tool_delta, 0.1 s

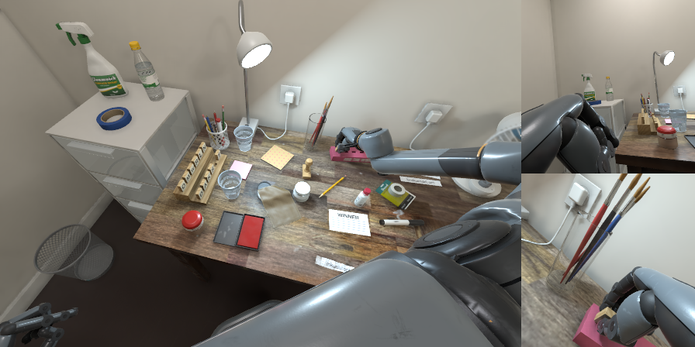R 312 581 585, -6 97 22, 5 -21 98, 7, tips 17 36 123, 25 59 125, 6 59 124, -14 42 56. L -386 502 34, 43 64 63, 32 55 -77, 0, tips 24 -44 81, 23 -47 124, 6 -44 75, -13 -40 67. Base. Head -22 52. Camera 637, 0 79 62, 100 0 0

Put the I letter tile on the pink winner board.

R502504506515492500493t502513496i499493498m500494497r500500500 L500500500t500500499i500500500m500500500r500500500
